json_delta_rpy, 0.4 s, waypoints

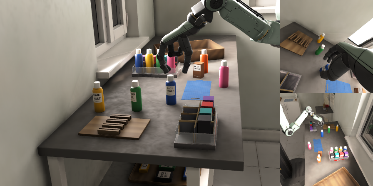R 488 164 157, -1 0 -100, 96 -29 -1, 44, tips 19 24 149, 31 88 150, 9 88 150, -13 49 79. Base. Camera 393 1310 482, 18 -92 -34, -98 -17 -6

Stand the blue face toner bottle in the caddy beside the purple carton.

{"arm": {"position": {"x": 22.5, "y": -58.8, "z": -10.5}, "rotation": {"roll": 0.0, "pitch": -0.3, "yaw": -2.2}, "thumb": {"thumb_x": 0.1, "thumb_y": 0.1, "thumb_z": 0.0}, "index": {"index_x": 0.0, "index_y": 0.6, "index_z": 0.0}, "middle": {"middle_x": 0.0, "middle_y": 0.1, "middle_z": 0.0}, "ring": {"ring_x": 0.0, "ring_y": 0.1, "ring_z": -0.1}}}
